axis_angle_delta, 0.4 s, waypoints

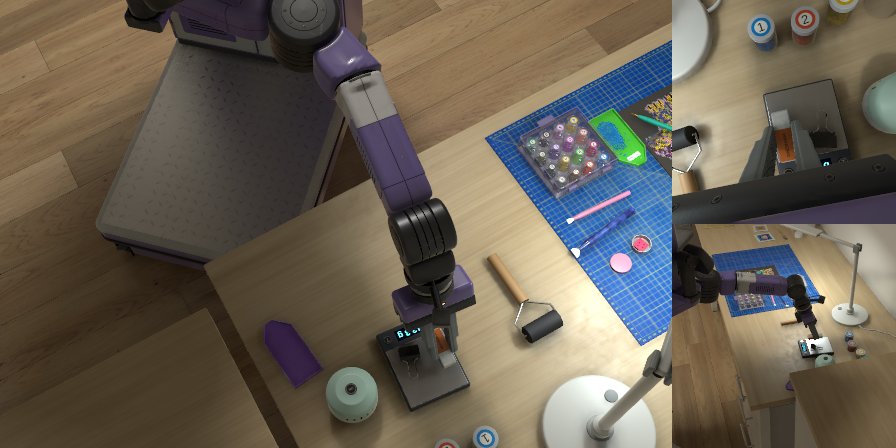R 646 669 56, 26 21 -94, 63 -78 0, 21. Camera 1054 696 1330, -40 -17 -90, -28 96 -6

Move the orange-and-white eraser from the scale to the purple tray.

position: 1.9 -6.7 4.0; rotation: 0.10 -0.03 -0.99 0.9; gripper: 1.1
